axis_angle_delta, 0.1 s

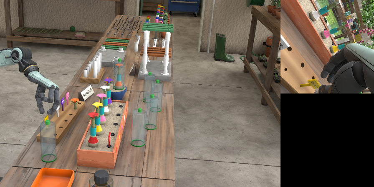R 541 -103 119, 12 -46 -88, 99 10 8, 16, tips 20 39 149, 31 74 150, 8 74 150, -14 48 79. Base. Camera 1270 -1466 817, -22 90 -37, 97 25 5

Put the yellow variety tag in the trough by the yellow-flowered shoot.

position: 0.0 0.0 -1.7; rotation: -0.07 0.75 -0.65 0.6; gripper: 1.6; thumb: 0.0 0.0 0.0; index: 0.0 0.0 0.0; middle: 0.0 0.0 0.0; ring: 0.0 0.1 0.0
base: 0.0 0.0 0.0
